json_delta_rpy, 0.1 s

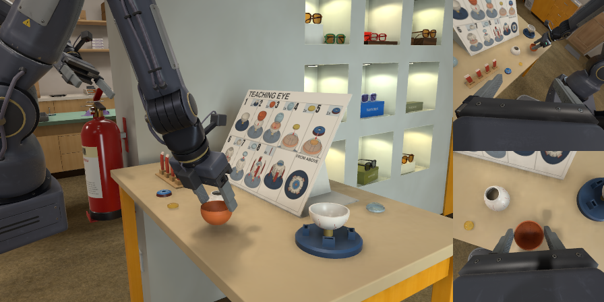R 358 -410 846, 48 1 -88, 2 -100 0, 65. L 370 31 1071, 1 -82 -57, -92 -23 32, 110. Base. Camera -157 -869 1103, 75 63 -22, 63 -77 -3

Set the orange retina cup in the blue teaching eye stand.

{"right": {"position": {"x": 2.8, "y": -12.1, "z": 15.1}, "rotation": {"roll": 0.0, "pitch": 0.0, "yaw": -1.0}, "grip": 0.55}, "left": {"position": {"x": -0.4, "y": 0.0, "z": 0.1}}}
